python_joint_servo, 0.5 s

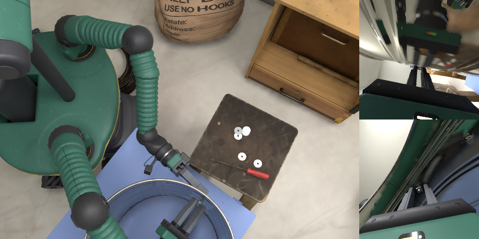R joints 63 49 4 94 72 99 77, 465 -411 803, 65 76 0, 57 -49 -66, 32. L joints -23 58 45 100 3 -60 -130, 486 -371 802, 67 -75 -1, 2 3 -100, 13. Torso joints 356. Base. Camera 403 -496 2012, 2 29 -96, 100 -5 0
right.servo_j([1.102, 0.857, 0.067, 1.641, 1.257, 1.736, 1.340])
right.gripper.move(0.032)
left.servo_j([-0.395, 1.005, 0.793, 1.753, 0.048, -1.046, -2.275])
left.gripper.move(0.013)
torso.move(0.356)
base.move(0.000, 0.000, 0.000)

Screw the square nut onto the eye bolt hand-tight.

right.servo_j([1.184, 0.873, 0.180, 1.635, 1.202, 1.683, 0.212])
left.servo_j([-0.395, 1.005, 0.793, 1.753, 0.047, -1.044, -2.276])
left.gripper.move(0.001)
